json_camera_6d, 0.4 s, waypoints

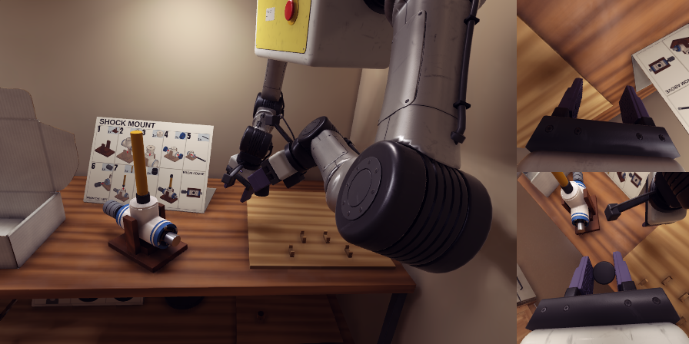R 5 18 692, -70 46 55, 51 -22 83, 33. L -61 54 909, -32 77 55, -72 -58 39, 60. Base. Camera 539, 6 -92 -39
{"right": {"position": [0.005, 0.018, 0.692], "rotation": [-0.502, -0.861, 0.076, 0.512, -0.225, 0.829], "gripper": 0.033}, "left": {"position": [-0.061, 0.054, 0.909], "rotation": [-0.618, 0.276, -0.736, -0.720, -0.575, 0.389], "gripper": 0.060}, "base": [0.000, 0.000, 0.000]}

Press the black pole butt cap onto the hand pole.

{"right": {"position": [-0.117, -0.060, 0.663], "rotation": [-0.559, -0.825, -0.082, 0.333, -0.314, 0.889], "gripper": 0.000}, "left": {"position": [-0.062, 0.053, 0.909], "rotation": [-0.618, 0.276, -0.736, -0.720, -0.575, 0.389], "gripper": 0.060}, "base": [0.000, 0.000, 0.000]}
